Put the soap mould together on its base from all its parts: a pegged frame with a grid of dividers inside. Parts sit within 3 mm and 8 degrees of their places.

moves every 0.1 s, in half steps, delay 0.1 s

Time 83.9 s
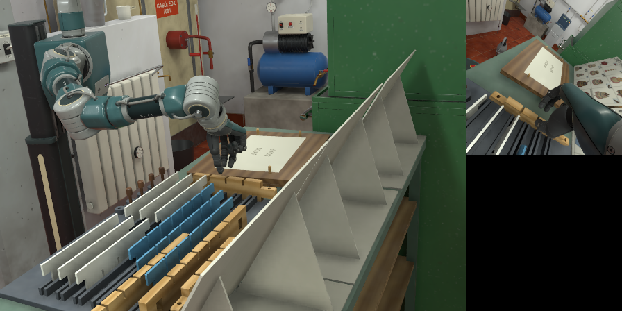C520 R491616558501600502542498591022t515529625i524565625m506565625r490540566l478539559e408578562

R505498494496504501500
R505508494496504501500
R502522499
R498534501498500501500
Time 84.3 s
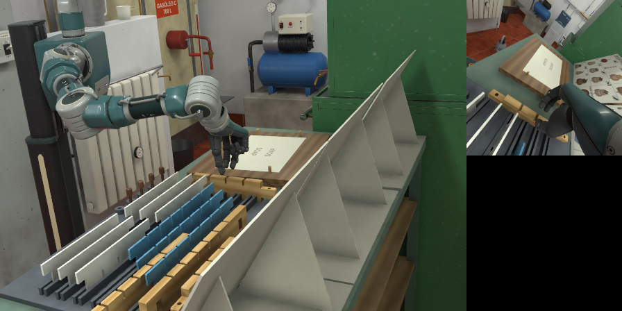C520 R492617557500600501544499590022t515529625i524565625m506565625r490540566l478539559e409578562

R497536503
R497526503
R497512503
hold
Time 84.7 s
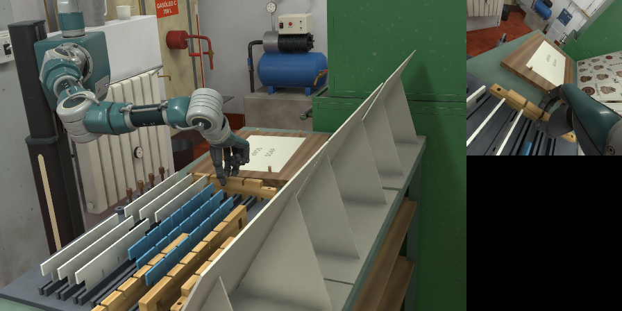C520 R492624557500600500544500590022t515529625i524565625m506565625r490540566l478539559e409581563

Rt500502499
Rt500506499i500496500m500496500
Rt500506500
Rt500504500i500496500m500496500
Rt500503500i500495500m500496500
